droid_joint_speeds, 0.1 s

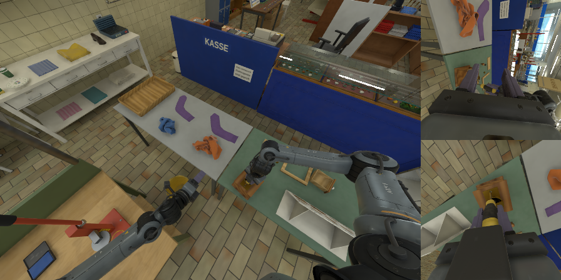R joints 35 63 -66 111 -72 -30 27, 334 -327 274, 0 0 -100, 98 18 0, 30. L joints 42 37 -88 112 1 -27 -51, 429 -68 383, 49 -74 -47, 7 -50 86, 51. Torso joints 758. Base. Camera 222 -29 1057, 48 -22 -85, -42 -91 0

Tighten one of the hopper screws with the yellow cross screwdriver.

[-0.17, -0.04, 0.22, -0.01, -0.09, -0.06, 2.15, 1.00, 0.00, 0.00, 0.00, 0.00, 0.00, 0.00, 0.00, 0.45, 0.000, 0.000, 0.000, 0.00]
